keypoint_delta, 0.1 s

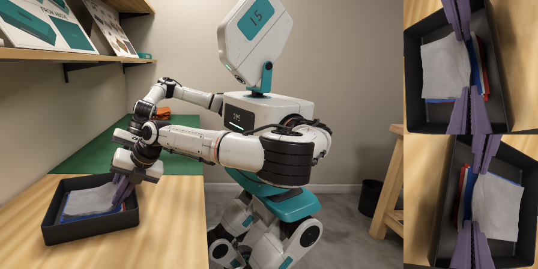R -275 383 666, -30 86 -41, -84 -44 -32, 2. L -235 383 559, -51 85 16, 84 44 32, 3. Base. Camera 443, 1 31 95, 100 -2 0

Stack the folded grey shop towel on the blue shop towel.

R500500500512506504488493495 L500500500511506505489494496 B500500500
